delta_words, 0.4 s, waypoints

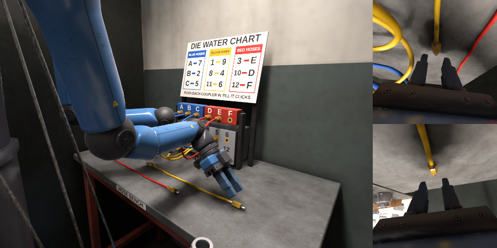R 148 329 548, 53 71 -47, 66 0 75, 30. L -151 330 823, -33 85 42, -79 0 -62, 30. Base. Camera 384, 0 22 97, 100 -1 0

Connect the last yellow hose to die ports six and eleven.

R right 2 down 35 away 1 cw 1 L right 4 down 35 near 1 ccw 1 B500500500
